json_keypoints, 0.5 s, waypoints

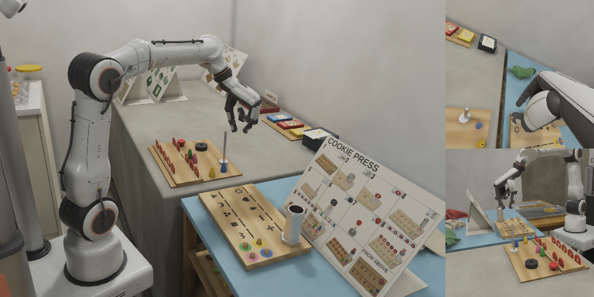R 630 39 1039, -3 3 -100, 75 -66 -4, 7, tips 21 46 177, 22 86 178, 9 62 105, -14 57 93, -30 56 84. Base. Camera -196 -792 1520, 60 67 -44, 76 -65 6
{"arm": {"points": [634.1, 35.8, 1159.1, 620.4, 48.1, 1039.7, 640.5, 30.6, 1038.6], "thumb": [21.4, 46.0, 176.6], "index": [22.0, 85.9, 177.7], "middle": [9.1, 62.1, 104.5], "ring": [-13.7, 57.1, 92.9], "little": [-30.2, 55.5, 83.8]}, "base": [0.0, 0.0, 0.000]}

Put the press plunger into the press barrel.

{"arm": {"points": [664.7, 137.0, 1144.5, 651.4, 143.5, 1024.6, 675.3, 131.2, 1024.3], "thumb": [21.3, 45.5, 176.0], "index": [21.6, 86.8, 177.8], "middle": [9.0, 62.0, 105.8], "ring": [-13.8, 57.1, 94.3], "little": [-29.6, 55.6, 83.6]}}
